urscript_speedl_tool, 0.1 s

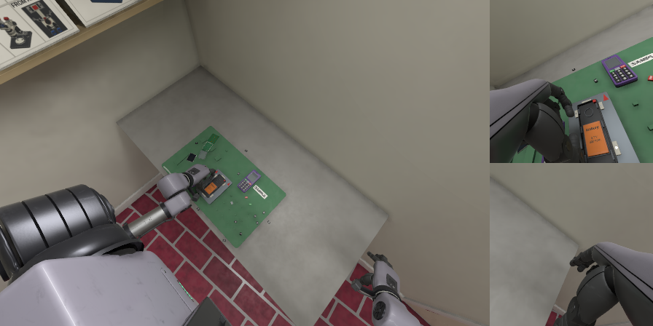R 416 758 -90, 0 100 0, 70 0 71, 96, tips 15 -12 123, 26 105 124, 5 106 125, -16 106 122, -40 102 103. L -168 824 249, 9 99 -5, -50 0 -87, 14, tips 15 -26 109, 23 -66 110, 5 -43 74, -11 -40 66, -27 -38 59. Base. Head 45 68. Camera 889, 0 92 38, 100 0 0

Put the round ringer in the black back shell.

speedl(in_tool([0.000, 0.000, 0.000, 0.00, 0.00, 0.00]), a=5) # right
rq_move(0) # right
set_thumb([0.000, 0.000, 0.000]) # right
set_index([0.000, 0.000, 0.000]) # right
set_middle([0.000, 0.000, 0.000]) # right
set_ring([0.000, 0.000, 0.000]) # right
set_little([0.000, 0.000, 0.000]) # right
speedl(in_tool([-0.099, -0.118, -0.015, 0.09, -0.06, -1.07]), a=5) # left
rq_move(204) # left
set_thumb([0.000, 0.000, 0.000]) # left
set_index([-0.002, 0.031, 0.004]) # left
set_middle([0.000, -0.006, 0.010]) # left
set_ring([0.000, 0.000, 0.000]) # left
set_little([0.000, 0.000, 0.000]) # left
set_base([0.000, 0.000, 0.00])
set_head([0.00, 0.00])
